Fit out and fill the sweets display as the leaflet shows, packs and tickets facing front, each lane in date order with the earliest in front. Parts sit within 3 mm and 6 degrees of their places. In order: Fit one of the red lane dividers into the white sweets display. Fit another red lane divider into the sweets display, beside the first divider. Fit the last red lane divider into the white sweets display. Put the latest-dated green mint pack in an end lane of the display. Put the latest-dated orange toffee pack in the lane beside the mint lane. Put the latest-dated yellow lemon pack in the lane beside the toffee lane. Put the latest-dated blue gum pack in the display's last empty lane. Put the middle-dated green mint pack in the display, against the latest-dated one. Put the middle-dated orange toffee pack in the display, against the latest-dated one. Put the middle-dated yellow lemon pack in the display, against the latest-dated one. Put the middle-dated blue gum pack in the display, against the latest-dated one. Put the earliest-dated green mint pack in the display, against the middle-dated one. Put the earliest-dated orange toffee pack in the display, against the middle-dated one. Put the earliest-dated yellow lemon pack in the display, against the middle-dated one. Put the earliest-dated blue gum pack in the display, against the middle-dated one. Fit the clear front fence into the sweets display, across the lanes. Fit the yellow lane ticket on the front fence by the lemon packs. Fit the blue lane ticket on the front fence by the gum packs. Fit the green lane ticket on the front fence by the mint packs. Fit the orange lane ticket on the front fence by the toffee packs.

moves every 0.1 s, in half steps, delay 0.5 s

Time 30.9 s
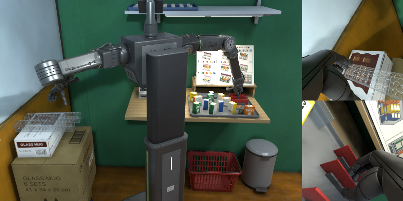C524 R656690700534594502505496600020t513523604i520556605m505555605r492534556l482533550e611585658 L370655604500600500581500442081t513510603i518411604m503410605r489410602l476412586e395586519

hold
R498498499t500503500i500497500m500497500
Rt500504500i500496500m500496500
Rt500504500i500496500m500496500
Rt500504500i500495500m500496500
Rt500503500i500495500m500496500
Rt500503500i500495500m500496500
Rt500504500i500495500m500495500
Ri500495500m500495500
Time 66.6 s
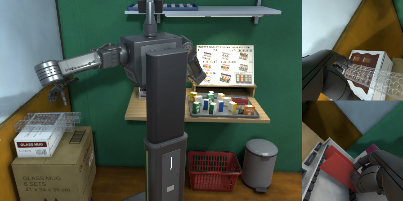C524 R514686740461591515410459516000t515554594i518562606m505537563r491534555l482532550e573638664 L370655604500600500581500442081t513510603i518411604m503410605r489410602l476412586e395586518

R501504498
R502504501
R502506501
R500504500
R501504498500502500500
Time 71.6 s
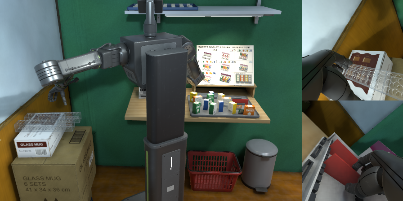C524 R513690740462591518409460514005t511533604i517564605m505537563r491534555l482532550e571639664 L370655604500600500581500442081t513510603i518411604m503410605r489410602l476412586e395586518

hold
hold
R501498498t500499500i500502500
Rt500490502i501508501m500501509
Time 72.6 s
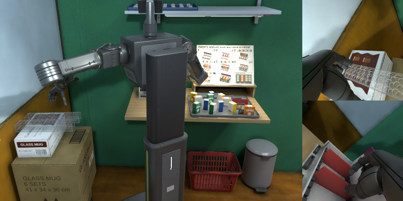C524 R513683739462591517410460514011t511528605i518566606m505536568r491534555l482532550e575638662 L370655604500600500581500442081t513510603i518411604m503410605r489410602l476412586e395586518

hold
Rm500503500
hold
hold
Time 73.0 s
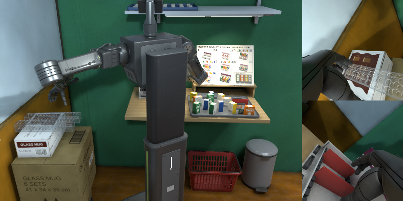C524 R513683739462591517410460514081t512493604i520588605m505585606r491534555l482532550e575638662 L370655604500600500581500442081t513510603i518411604m503410605r489410602l476412586e395586518

hold
R517470492t500511501i500494501m500494500
R538446487501504498500t500516501i500489501m500488500
R577446472502520494500t500516501i500488501m500488500e592466453
R610464458504536491500t500513500i500488500m500488500
R632482446503546488500t500513500i500489500m500488500
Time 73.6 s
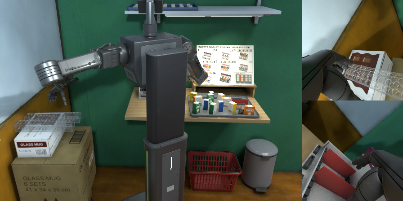C524 R513683739462591517410460514081t512490603i520590604m505590605r491534555l482532550e575638662 L370655604500600500581500442081t513510603i518411604m503410605r489410602l476412586e395586518

R641490443503548488500t500513500i500489500m500488500
R646494444502546487500t500513500i500489500m500488500
R648498445502546487500i500488500m500488500
R648498445500546486500t500502500i500492500m500493500
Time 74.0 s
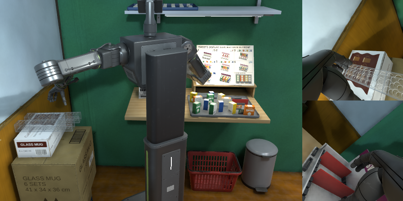C524 R521676737465592520410462520061t512505604i520578605m505578605r491534555l482532550e587634656 L370656604500600500581500442081t513510603i518411604m503410605r489410602l476412586e395586518

R650500444500546486500t500502500i500494500m500495500
R652500445498546484500i500498500m500499500
R652500445497548486500t501506499i500497499m500497499r500500499l501501499
R654500446497548486500t501500500i500499500m500499500r501500500l501500500e495498396
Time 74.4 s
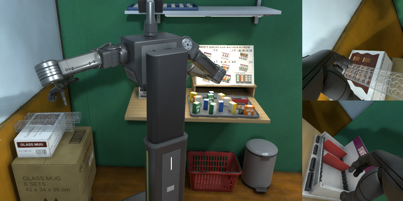C524 R544675728478593529416467543032t512520604i520564606m505564605r491534555l482532550e603626638 L370655603500600500581500442081t513510603i518411604m503410605r489410602l476412586e395586518

R654500446496548485500t501504499i500496499m500497499e472526397
R654500446496548485500t500498500i500500501m500499500r500500501l500500501e466530407
R653502444494548484500e460534423
R653502444493548486500e467522437
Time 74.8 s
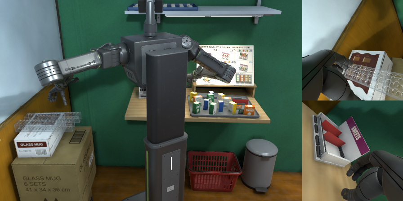C524 R568675719493594532427473563022t512522604i520557606m505558605r491534555l482532550e609620621 L370655603500600500581500442081t513510603i518411604m503410605r489410602l476412586e395586519

R652504445492548487500e473516453
R654504446492548487500i500500499e472522467
R654502446491548489500e478518478
R654502446491548489500
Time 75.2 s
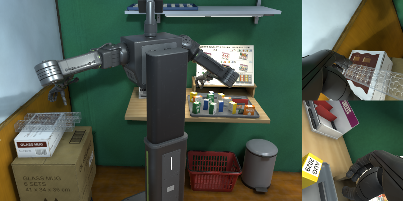C524 R593674710508595530444479580018t513525604i520555605m505555605r492534556l482533550e605624606 L370655603500600500581500442081t513510603i518411604m503410605r489410602l476412586e395586518

R652504445489550488500
R649510446488552489500
R641522450488550489500
R610544461491538492500
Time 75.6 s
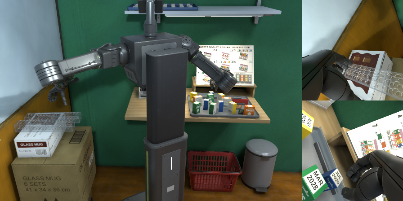C524 R615674702520595524463485592020t513523604i520556606m505555605r492534556l482533550e601626600 L370655603500600500581500442081t513510603i518411604m503410605r489410602l476412586e395586518

R573562474
R539554485
hold
hold
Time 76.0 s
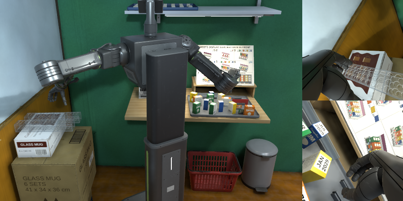C524 R643675692531595510492492599020t513523604i520556605m505555605r492534556l482533550e601626600 L370655603500600500581500442081t513510603i518411604m503410605r489410602l476412586e395586518

hold
R501502498498500499500
hold
R500514500
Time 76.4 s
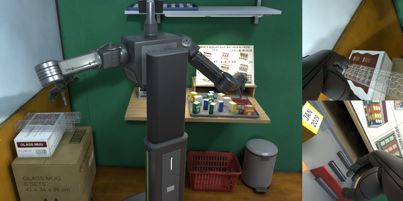C524 R655683688534594503504495600020t513523604i520556605m505555605r492534556l482533550e601628603 L370655603500600500581500442081t513510603i518411604m503410605r489410602l476412586e395586518

R499534502
R497542501
R497532501
hold
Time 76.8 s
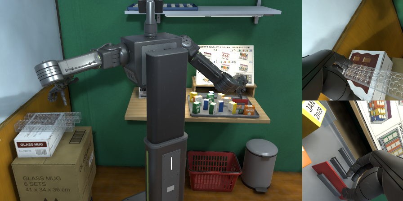C524 R655684688534594503505496600020t513523604i520556605m505555605r492534556l482533550e601628603 L370655603500600500581500442081t513510603i518411604m503410605r489410602l476412586e395586518

hold
hold
hold
hold
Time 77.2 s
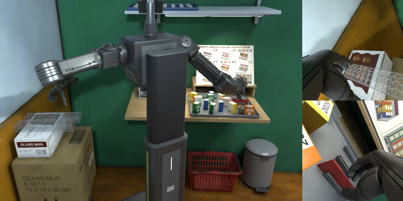C524 R655689688534594502505496600020t513523604i520556605m505555605r492534556l482533550e600630605 L370655603500600500581500442081t513510603i518411604m503410605r489410602l476412586e395586518

hold
R499500502
hold
hold
R499500502
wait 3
Rt500503500i500496500m500496500
hold
Ri500496500m500496500
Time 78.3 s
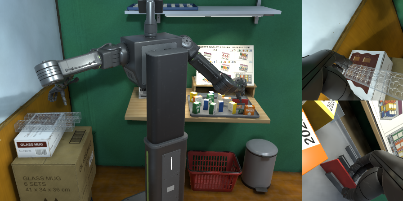C524 R655690688534594502505496600020t513523604i520556605m505555605r492534556l482533550e600630605 L370655603500600500581500442081t513510603i518411604m503410605r489410602l476412586e395586518

Rt500503500i500496500m500496500
Ri500496500m500496500
Rt500503500i500496500m500496500
Rt500503500i500496500m500496500
Ri500496500m500496500
Rt500503500i500495500m500496500
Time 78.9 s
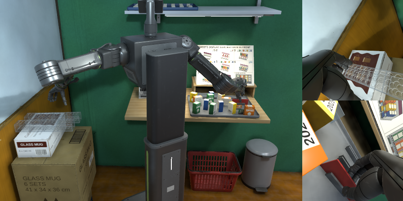C524 R655690688534594502505496600013t513526604i520552605m505551605r492534556l482533550e600630605 L370655603500600500581500442081t513510603i518411604m503410605r489410602l476412586e395586518

Rt499503500i500495500m500496500
Rt499503501i500499500m501500500
Rm500501500
Rt501504499i499496499m500497499r500500499
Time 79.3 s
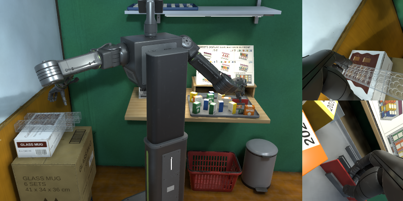C524 R655690688534594502505496600005t513529604i520547605m505547605r492534556l482533550e600630605 L370655603500600500581500442081t513510603i518411604m503410605r489410602l476412586e395586518

Rt501508496i498493497m499494497r500500497l500500498
Rt502512494i498491496m499492496
Rl501500498
Ri498493497m500494497r500500498l501501498
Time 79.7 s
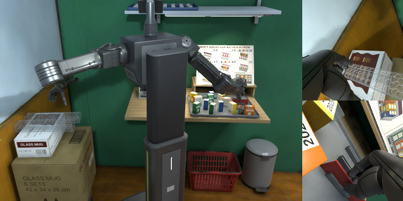C524 R655690688534594502505496600001t513531604i520544606m505544606r492534556l482533550e600630606 L370655603500600500581500442081t513510603i518411604m503410605r489410602l476412586e395586518

Rt501511496m500495498r500500498
Rr500500498l500500498
Rr500500498l500500498
hold
